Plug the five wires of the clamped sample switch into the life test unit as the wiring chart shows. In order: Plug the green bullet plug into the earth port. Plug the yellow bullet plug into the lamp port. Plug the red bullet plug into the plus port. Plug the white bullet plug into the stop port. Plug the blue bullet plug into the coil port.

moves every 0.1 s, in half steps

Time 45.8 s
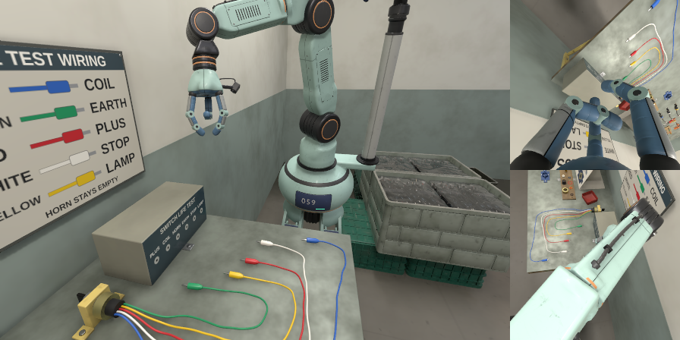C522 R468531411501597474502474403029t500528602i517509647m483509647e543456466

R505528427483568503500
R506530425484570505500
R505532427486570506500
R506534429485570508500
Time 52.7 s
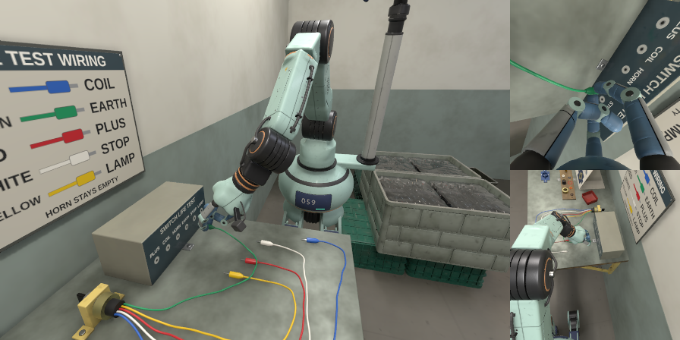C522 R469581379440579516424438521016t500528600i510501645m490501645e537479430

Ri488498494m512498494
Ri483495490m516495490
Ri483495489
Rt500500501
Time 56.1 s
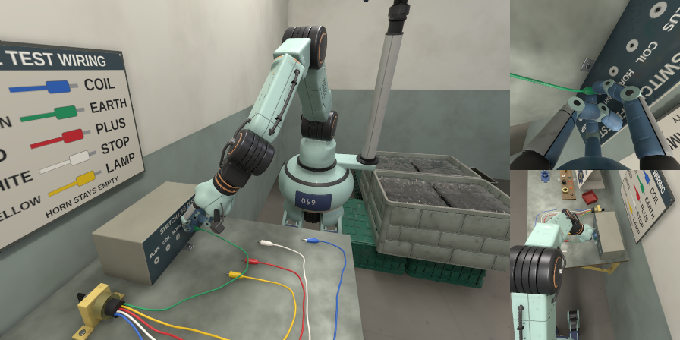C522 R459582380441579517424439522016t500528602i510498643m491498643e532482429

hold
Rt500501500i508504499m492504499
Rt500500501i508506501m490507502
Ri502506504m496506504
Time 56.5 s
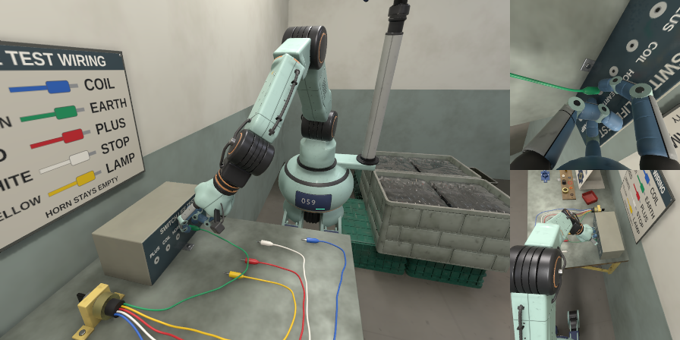C522 R459582380441579517424439522030t500528602i520505642m481505643e532482429

Ri499505504m500505504
Rt500500498i497503503m503503502
Rm503501501
Ri496503501m504502501
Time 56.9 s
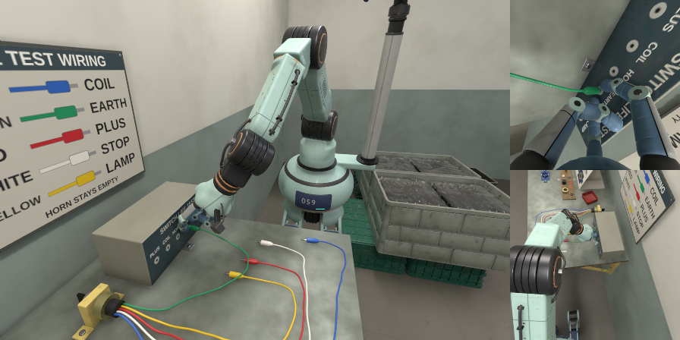C522 R459582380441579517424439522029t500528601i518508646m482508646e532482429

Ri495504502m505503502
Rm505504501
Rt500500501i497505501
R502500501t500500502i500505500m501504500
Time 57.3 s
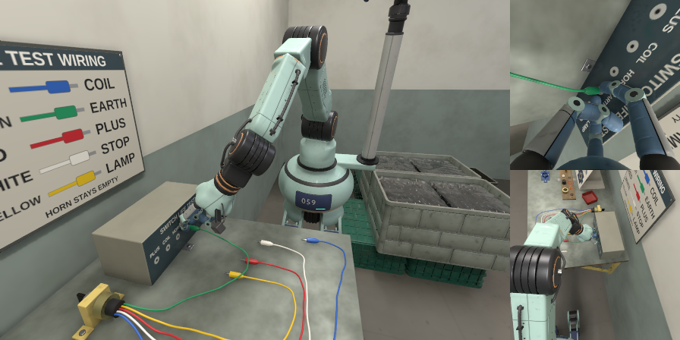C522 R459582380441579517424439522025t500528601i514509647m487510647e532482429

R517502497i503505499m497504499
R530504493i507504498m494502498
R533506492i504499499m496498499
R525506494i501497500
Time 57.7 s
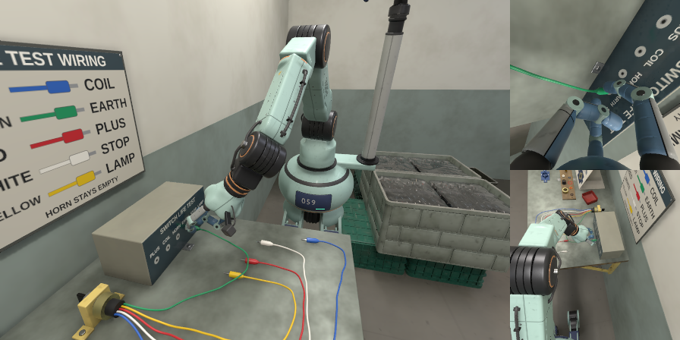C522 R465583378441579517424439522032t500528602i518512646m482511646e534481428

R513504495m501498501
Rm501499501
R500500500i499499500
hold
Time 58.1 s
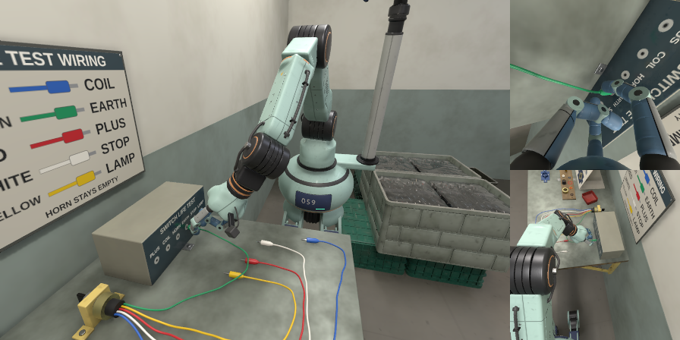C522 R466583378441579517424439522029t500528603i517510646m483510647e535481428

Ri492495500m508495500
Ri490494499m511494498
Ri489494498m512493497
R500500500499498502500i492495497
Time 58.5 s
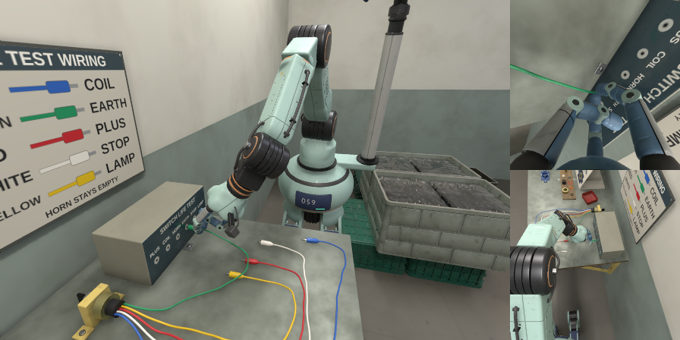C522 R466583378441579517424438522015t500528602i508505646m492504646e535481428

Ri495497498
R500500500500500500500i492496497
Rt500500499i488494495
Rt500500498i485493492
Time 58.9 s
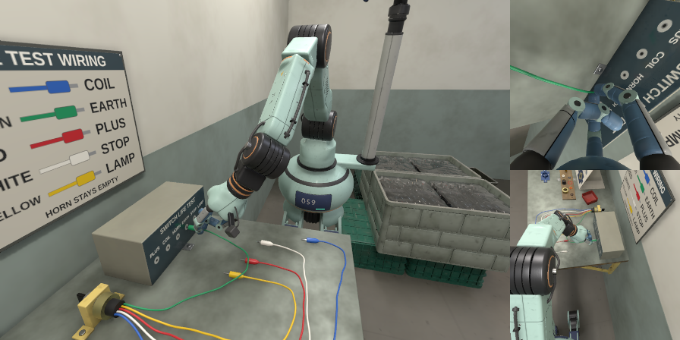C522 R466583378441579517424438521013t500528602i506503646m491503646e535481428

Ri483493490
Ri483494489
Rt500500501i484495489
R502500501i485496490
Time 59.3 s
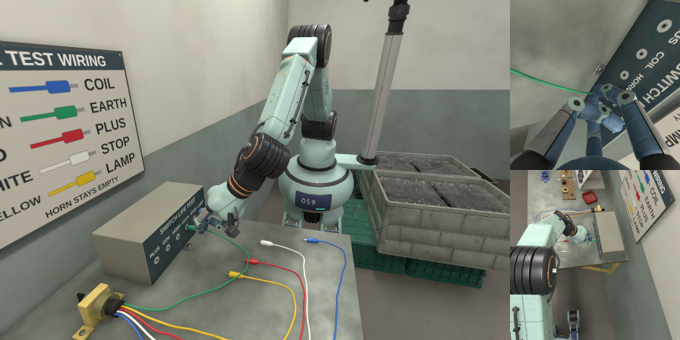C522 R466583378441579517424438521013t500528601i504502645m490502646e535481428

Rt500500502i486498491
R500500500t500500501i487499492
R492500503i488500492
R484498505t500500498i489500493
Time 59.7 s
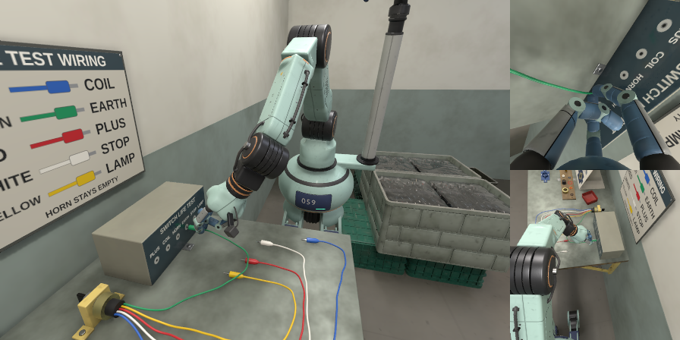C522 R465583378441579517424438521012t500528602i504500644m490500645e535481428

R480498508i489502493m509501497
R479498507i488505493m514505496
R476496508i488509494m517507496
R474496507i488510496m517507496
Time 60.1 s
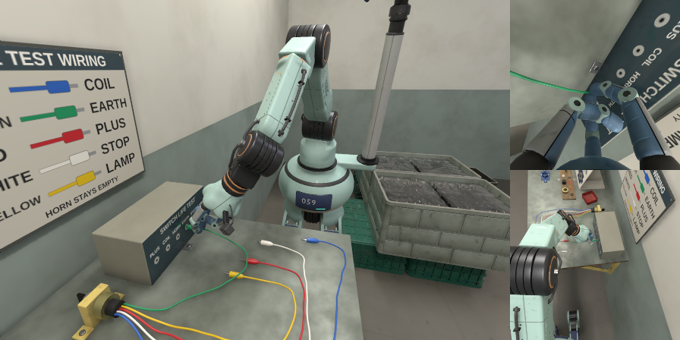C522 R462582379441579517424439521013t500528601i508497643m494497644e534481429

R474498507t500500501i488510498m517507497
R479502506t500500502i486509499m516508497
R479504506
R480506504
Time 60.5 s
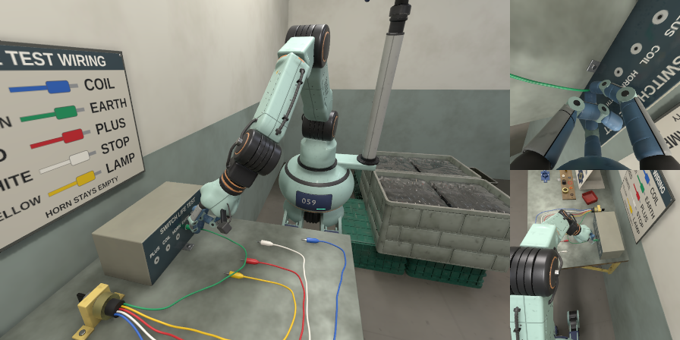C522 R462582379441579516424439521015t500528602i508495644m494494644e533481429

R490508502
R500508500
R508508497
R513508495t500500498i494507498m502507498
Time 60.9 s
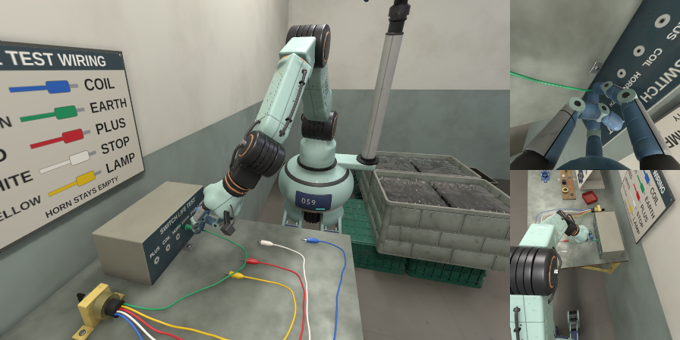C522 R464582379441579517424439522012t500528602i508500646m495500646e534481428

R510506498i491507496m500510499
Rt500500499i489505494m498509498
Rt500500501i487502493m504501497
Ri486497491m508496495
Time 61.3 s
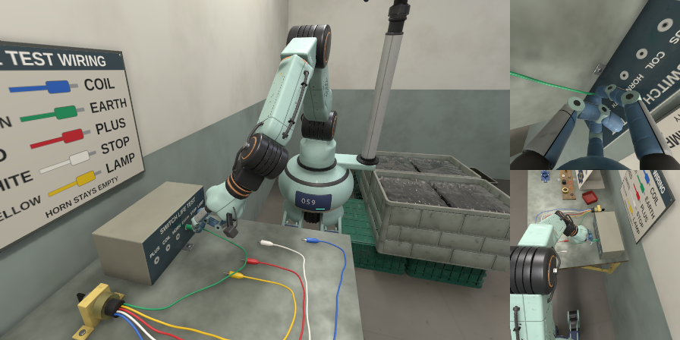C522 R465583378441579517424438521017t500529601i505507645m491507646e534481428

Ri500504497m499502497
Rt500500501i507508499m493506499
Ri506509499m492507500
Rt500500499i506508499m494503502
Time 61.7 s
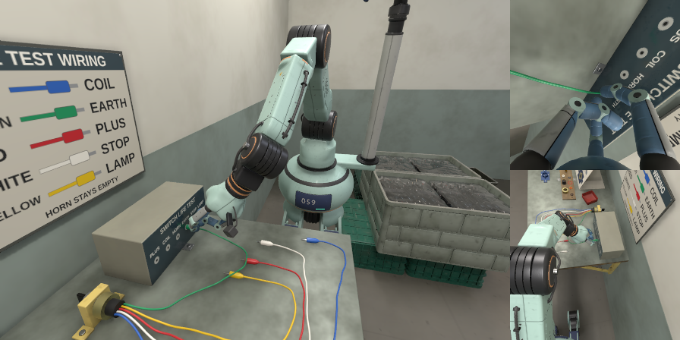C522 R465583378441579517424438521027t500528603i511514643m485512644e534481428

Rt500499498i509505501
Ri506498502m499498501
Ri503495503m500498501
hold
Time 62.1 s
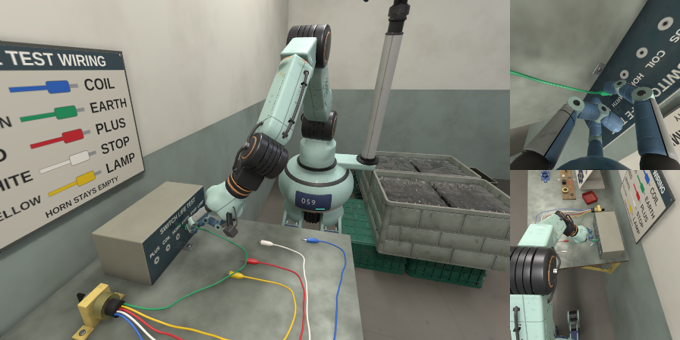C522 R465583378441579517424438521030t500528600i518512646m483510646e534481428

Rt500501501i499496502
Ri499498501
Rt500501501
Rt500500501
hold
R501496498
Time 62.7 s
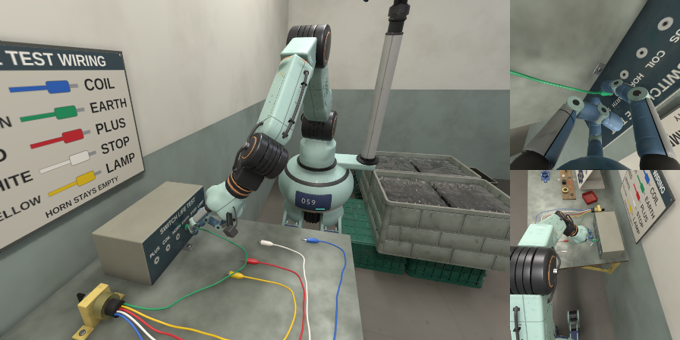C522 R465583378441579517424438521029t500528602i517510647m484510646e534481428

R510482494
R520466486
R537462465
R552466443
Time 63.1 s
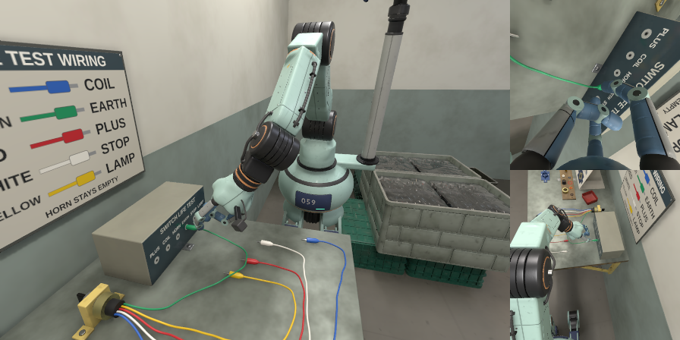C522 R471576372441579517424438522028t500528602i517510647m484510646e537480428

R559482429500498500500
R560500423500496500500
R559518422500496500500
R552530430500496500500
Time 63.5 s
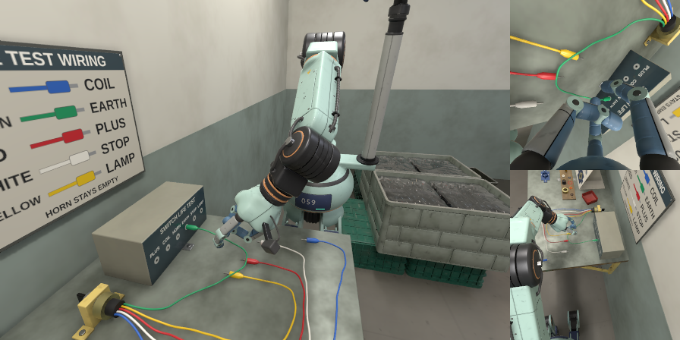C522 R484577356440579515424438520029t500528602i517510647m484510646e542486421

R538536450500496500500
R523538471
R511530487
R502520496
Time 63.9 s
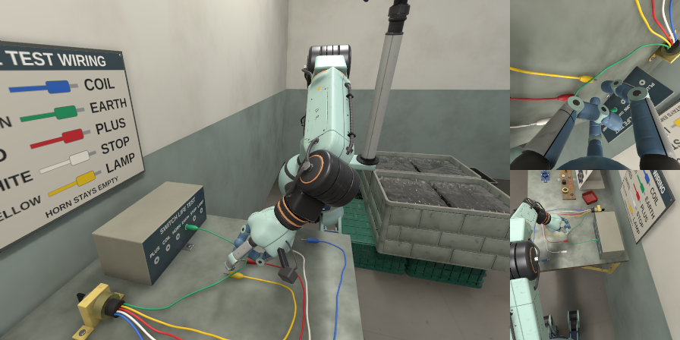C522 R488584350440579515424438518028t500528602i517510647m484510646e544494415

R500508500
hold
hold
hold
hold
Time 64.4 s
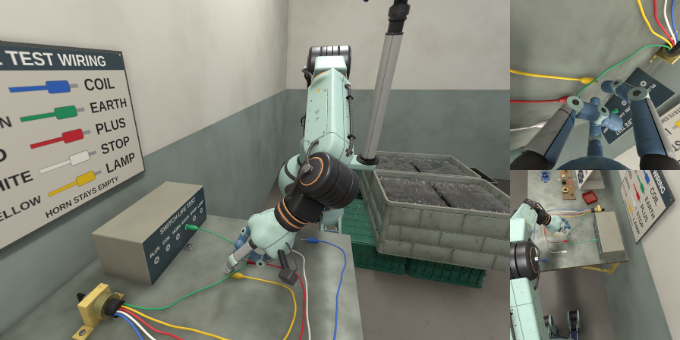C522 R488585350440579515424438518029t500528602i517510647m484510646e544494414

R513504497
R528508494
R533512492500502500500
R532516494
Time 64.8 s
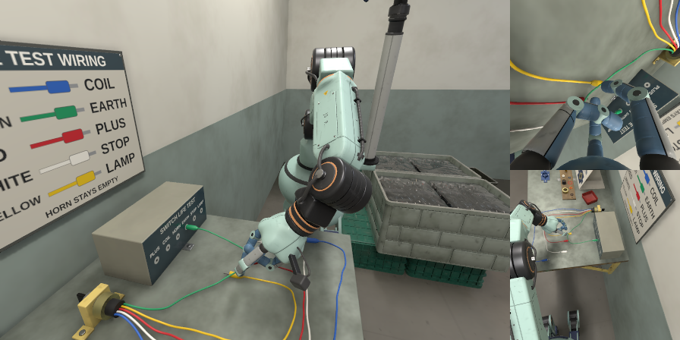C522 R493586349440579515424438519029t500528602i517510647m484510646e546495413

R528522494
R522524495
R515524496
R504520500
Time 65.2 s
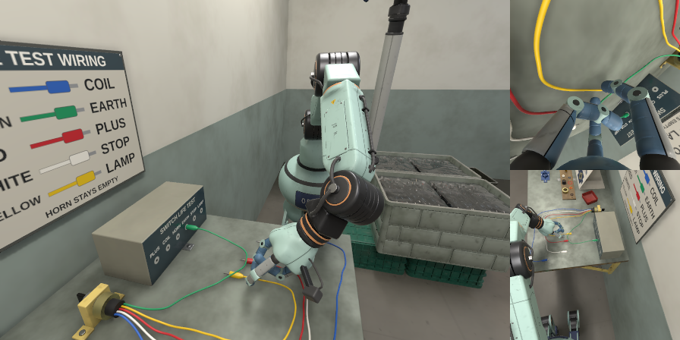C522 R498592348440579515424438519028t500528602i517510647m484510646e548498411

R487510503
R477504506
R472500506
R472500506
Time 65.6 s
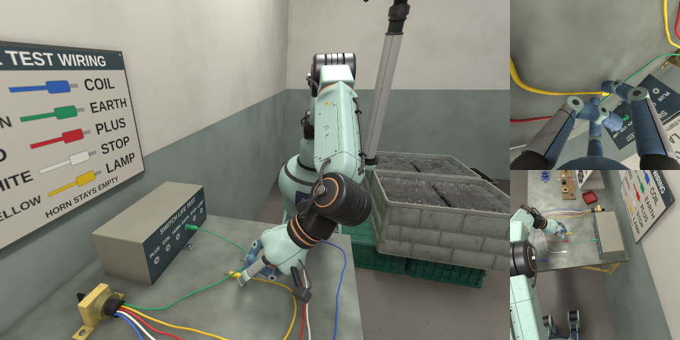C522 R493593349440579515424438519029t500528602i516510647m484510646e546498411

R471500506
R472500506
R472500506
R474500507
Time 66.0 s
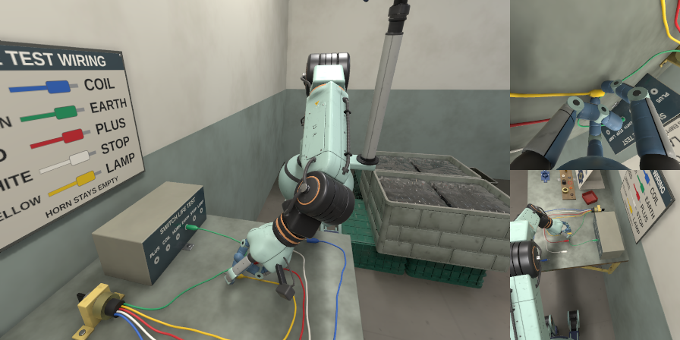C522 R487593350440579515424438519028t500528602i516510647m484510646e543498412

R492500503
R508498497
R510498498
hold
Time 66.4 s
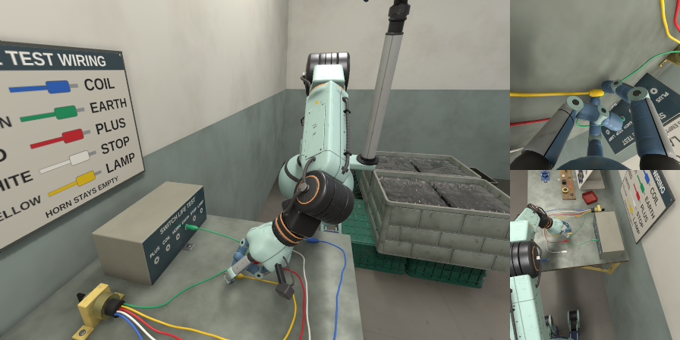C522 R488592350440579515424438519029t500528602i516510647m484510646e543498412

R500500500
hold
hold
Ri492495500m508495501
Ri486492495m513492496
